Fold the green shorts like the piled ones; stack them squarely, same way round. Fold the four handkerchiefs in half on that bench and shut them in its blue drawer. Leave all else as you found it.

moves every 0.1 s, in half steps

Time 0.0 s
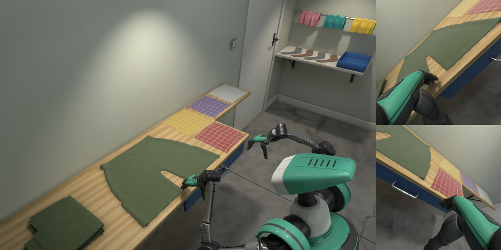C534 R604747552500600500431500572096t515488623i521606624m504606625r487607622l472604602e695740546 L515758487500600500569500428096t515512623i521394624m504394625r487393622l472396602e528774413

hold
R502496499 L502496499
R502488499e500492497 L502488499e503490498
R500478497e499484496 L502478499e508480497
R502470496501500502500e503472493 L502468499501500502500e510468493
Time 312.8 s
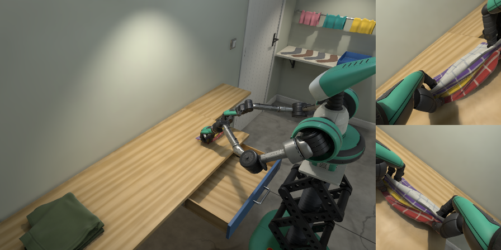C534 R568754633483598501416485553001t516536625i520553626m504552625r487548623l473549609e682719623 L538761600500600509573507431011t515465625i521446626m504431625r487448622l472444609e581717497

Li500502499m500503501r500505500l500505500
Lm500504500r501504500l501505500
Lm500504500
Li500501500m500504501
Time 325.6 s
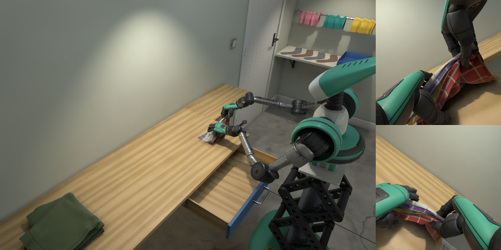C534 R566743632480598496414485549001t516536624i520553626m504552625r487548622l473549609e681716625 L551756614474587543571547448067t516496624i521414626m504413625r487413622l472411609e597733496

L482498520
L480498517t500499501
L479498512t499497501e490486513
L481498508e489488509
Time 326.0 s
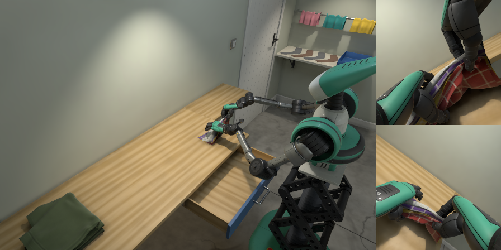C534 R566743632480598496414485549001t516536624i520553626m504552625r487548622l473549609e681716625 L548756617474587543571547448067t516495624i521414626m504413625r487413622l472411609e596731500

L488498505
hold
hold
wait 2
L497502503502500499500t500498500i500502500m500503500r500503500l500501500
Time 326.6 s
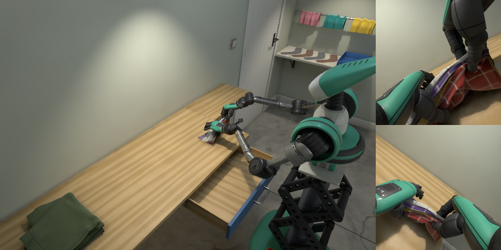C534 R566743632480598496414485549001t516536624i520553626m504552625r487548622l473549609e681716625 L546756618474586543571547448065t515493625i521414626m504413625r487413622l472411609e595730500

L495504504t500493500i500507500m500508500r500508500l500507500
L493504504t500489500i500511500m500512500r500512500l500510500
L491502502498500501500t500489500i500511500m500512500r500512500
L490502498t500490500i500505500m500505500r500505500l500508499
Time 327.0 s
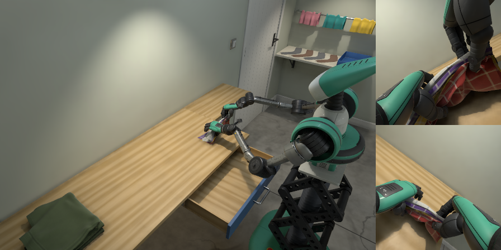C534 R566743632480598496414485549001t516536624i520553626m504552625r487548622l473549609e681716625 L545757619475586544572547448048t515486625i521422626m504423626r487423622l472420610e595730501

L491502492500500503500t500497500i500505500m500504500r500504500l500503500
L489502486500500503500t500497500l500504500
L489502483498500501500t500497499i500504499r500506500l500506500
L489502480498500501500t501488497i500508498m500505499r500507500l500508500
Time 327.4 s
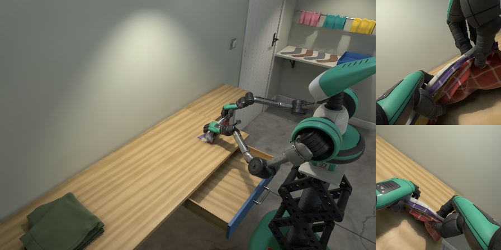C534 R566743632480598496414485549001t516536624i520553626m504552625r487548622l473549609e681716625 L543757617473586543571548448036t515479625i521428626m504429625r487428622l472426609e594730500

L491504479497500503500t500499500i500500499m500500499r500499500l500499500
L489502478i500498501m500499500
L488500479i500496501
L488500482498500501500
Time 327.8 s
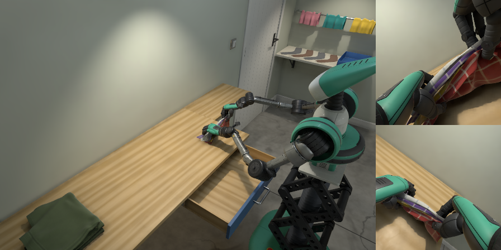C534 R566743632480598496414485549001t516536624i520553626m504552625r487548622l473549609e681716625 L540758612472587542570548447033t515477624i521429625m504429625r487429622l472427609e593730496

L488500482
L490500485498500501500
L491498489498500501500
L495498494
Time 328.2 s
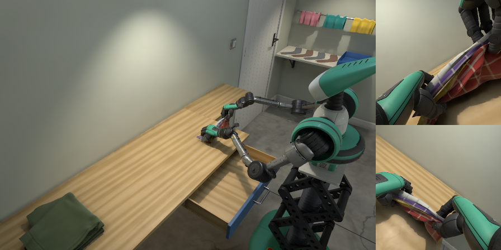C534 R566743632480598496414485549001t516536624i520553626m504552625r487548622l473549609e681716625 L538758609472587540570548447033t515477625i521429625m504429625r487428622l472426609e592730493

hold
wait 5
Lt500498500m500501500r500501500
L502502499497502500500t500494500i500505500m500505500r500506500l500505500
L502502496496504498500
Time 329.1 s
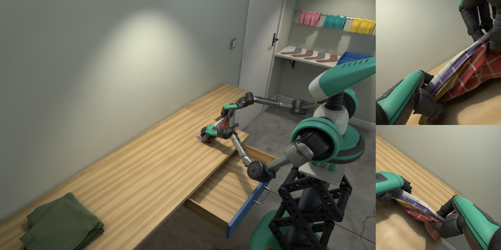C534 R566743632480598496414485549001t516536624i520553626m504552625r487548622l473549609e681716625 L538758609472587540570547446030t515476625i521430625m504430625r487430622l472427609e592730493

L502502496496504498500t500495500i500505500m500505500r500506500l500505500
Lt499495500i500505500m500505500r500506500l500505500
L503502497497502497500i500505500m500505500r500506500l500506500
L502502496497502497500t500496500i500505500m500505500r500506500l500506500
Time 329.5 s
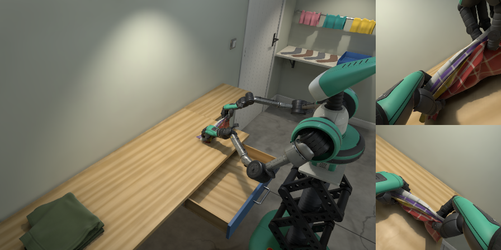C534 R566743632480598496414485549001t516536624i520553626m504552625r487548622l473549609e681716625 L539759608474589538569545443016t515469625i521438625m504438625r487439622l472436610e591729493

L502502496497504497500t500495500i500505500m500505500r500506500l500506500
L502502496497504497500t500495500i500505500m500505500r500506500l500506500
L502502496497502497500t500495500i500505500m500505500r500506500l500506500
L503502497497502497500t500495500i500505500m500505500r500506500l500506500
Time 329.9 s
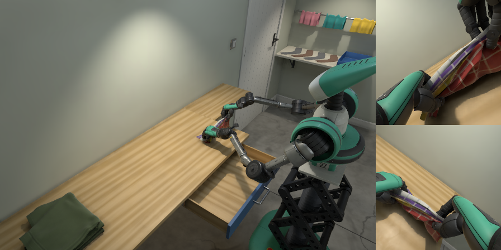C534 R566743632480598496414485549001t516536624i520553626m504552625r487548622l473549609e681716625 L539760607477590537569542441005t515464625i521444626m504444626r487447622l472443610e590728492

L503502497497504497500t500494500i500506500m500505500r500506500l500506500
L503502497t500493499i500506499m500506499r501506499l501506500
L500502497499502498500t500491499i500507499m500507499l501505500
L500502497t500495498i500508498m500507499
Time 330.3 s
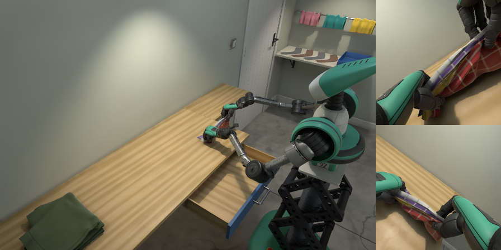C534 R566743632480598496414485549001t516536624i520553626m504552625r487548622l473549609e681716625 L539760607479591537568541439003t515464626i522446627m503447627r488452622l473450610e589728491

Lt500490497i499505498m501503498
Lt501480493i499510496m501506496
Lt503469488i498514494m501508495r500501500
Lt504462484i498517492m501510495
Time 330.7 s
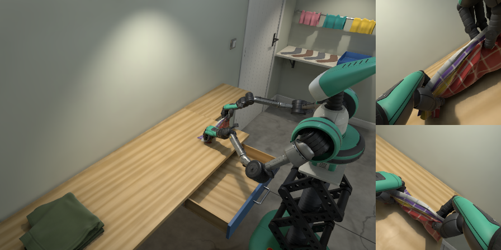C534 R566743632480598496414485549001t516536624i520553626m504552625r487548622l473549609e681716625 L539760607479591537568541439001t515465626i521449626m504448626r488452622l473451610e589728491

Li498516493
hold
Lm500511495
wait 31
L502500499499500498500
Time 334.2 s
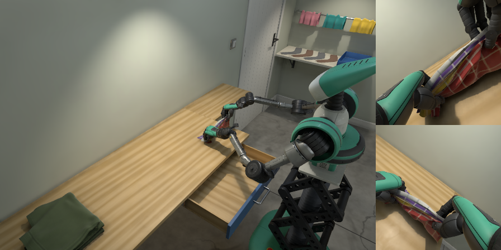C534 R566743632480598496414485549001t516536624i520553626m504552625r487548622l473549609e681716625 L539759606479591537568541439001t515463626i523447626m504446627r487451622l473451610e589728491

L502494499497500497500
L500486497495500497500
L501480494493502495500e482482497
L501474492495502494500
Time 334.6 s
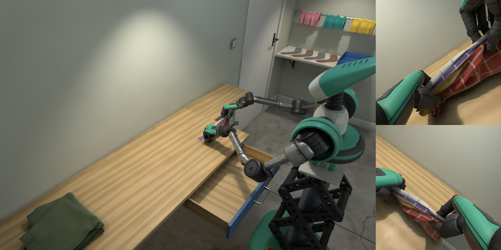C534 R566743632480598496414485549001t516536624i520553626m504552625r487548622l473549609e681716625 L540757606481592534569537438001t516462626i523447626m504447627r487452622l473451610e587726491

L502470490495502494500
L504466492494502492500
L504466492492502491500
L505466493492504491500
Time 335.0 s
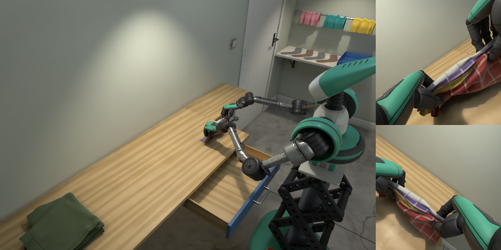C534 R566743632480598496414485549001t516536624i520553626m504552625r487548622l473549609e681716625 L541750603487595530570530435001t516462626i523447626m504447627r487452622l473451610e584722490

L505470491492504491500
L504472492494504492500
L504476492494502492500
L505482493495502494500
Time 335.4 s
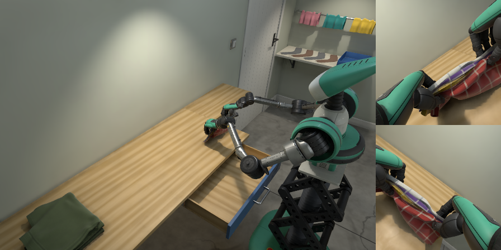C534 R566743632480598495414485549001t516536624i520553626m504552625r487548622l473549609e681716625 L542745602493596525569523432001t516462626i523447626m504447627r487452622l473451610e581719490

L505486496496502495500
hold
hold
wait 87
L502498499
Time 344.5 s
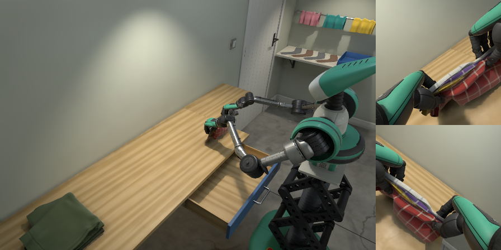C534 R566743632480598495414485549001t516536624i520553626m504552625r487548622l473549609e681716625 L542744601494597524569521431001t516462626i523447626m504447627r488452622l473451610e581718490

R503494495 L503492495
R508488491500500503500 L507484489
R513478484501500504500 L512474483501500502500
R519476479501498504500 L515470474
